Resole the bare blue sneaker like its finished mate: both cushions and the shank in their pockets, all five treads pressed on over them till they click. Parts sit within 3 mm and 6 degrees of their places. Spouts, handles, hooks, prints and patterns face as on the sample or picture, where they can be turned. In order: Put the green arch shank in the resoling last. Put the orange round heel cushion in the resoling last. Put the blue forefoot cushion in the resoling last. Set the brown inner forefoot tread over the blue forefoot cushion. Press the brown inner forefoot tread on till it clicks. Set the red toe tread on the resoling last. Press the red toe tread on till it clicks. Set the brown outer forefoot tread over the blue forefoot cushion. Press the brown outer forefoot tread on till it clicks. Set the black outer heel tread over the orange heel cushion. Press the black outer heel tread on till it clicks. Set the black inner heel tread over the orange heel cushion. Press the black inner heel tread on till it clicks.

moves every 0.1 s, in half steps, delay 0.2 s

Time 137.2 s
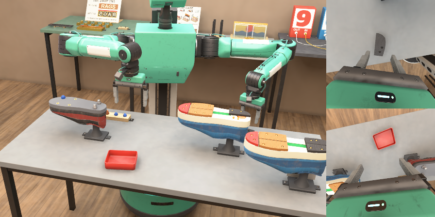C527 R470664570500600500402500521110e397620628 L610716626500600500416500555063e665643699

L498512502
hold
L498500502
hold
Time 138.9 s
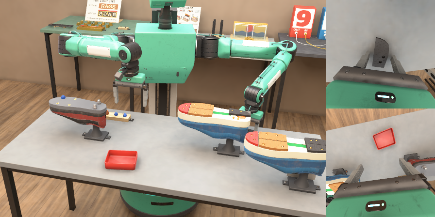C527 R470664570500600500402500521110e397620628 L610730625500600500416500555063e664644695

L498498502500500500500
hold
hold
hold
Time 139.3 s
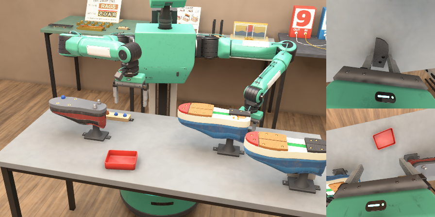C527 R469664570500600500402500521110e397620628 L610730625500600500416500555041e664644695

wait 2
L500486502500498500494
L500470500500496500500
L498450500500490500500
L496432499500482500500
L493406493500466500500
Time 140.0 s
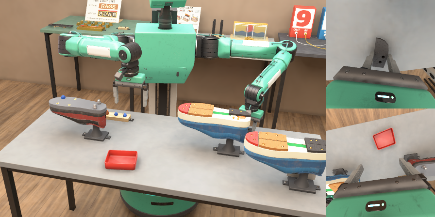C527 R470664570500600500402500521110e397620628 L610726625500600500415500553040e664644696

L490384486500448498500
L486380479500436498500e494470479
L480386474500432498500e490464466
L478394467500430500500e485456459
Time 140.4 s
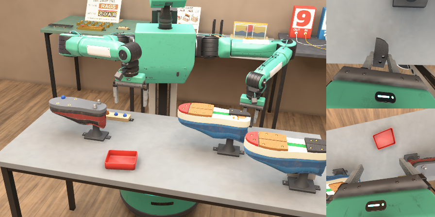C527 R470664570500600500402500521110e397620628 L609705623500600500403500525040e664640696

L475404461500428500500
L472412452500430498500
L467418447500430498500
L462426440498428500500
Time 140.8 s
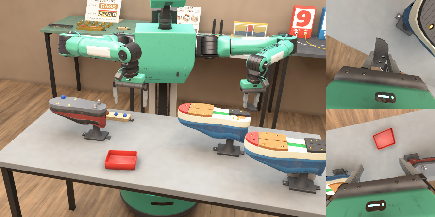C527 R469664570500600500402500521110e397620628 L604684615500600500404500473040e660631687

L458432431498428500500
L453440422498430498500e448446421
L447450413498430498500e436442417
L444478408498434500500
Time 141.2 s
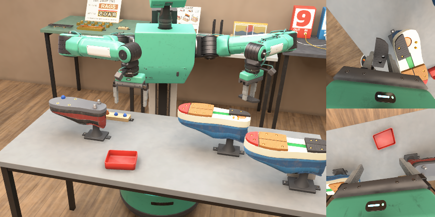C527 R470664570500600500402500521110e397620628 L596668601500600501431500428040e652620671

L445508411498440500500
L463540438498458500500
L482558468498474500500
L496554491
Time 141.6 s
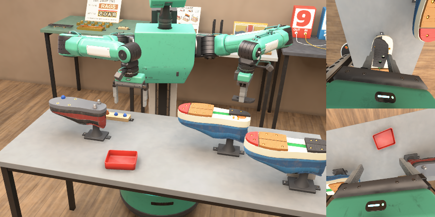C527 R469664570500600500402500521110e397620628 L584666581500600501470501404040e639615656

L500538500e498512491
L499522504
L497512504500500500500
hold
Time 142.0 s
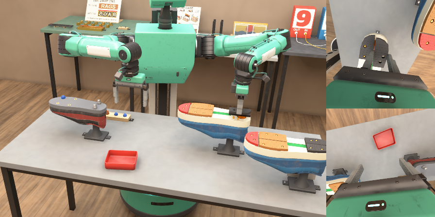C527 R470664570500600500402500521110e397620628 L583676579500600500478500402040e639618654

L500500502
hold
hold
hold
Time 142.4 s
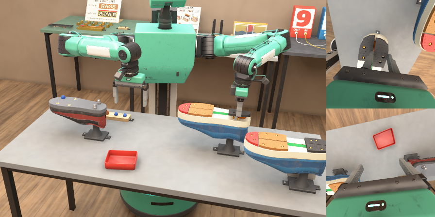C527 R469664570500600500402500521110e397620628 L583678579500600500478500402040e639618654

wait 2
L497502504
L497504506498498500500
L497506506
L497506504
L500508502
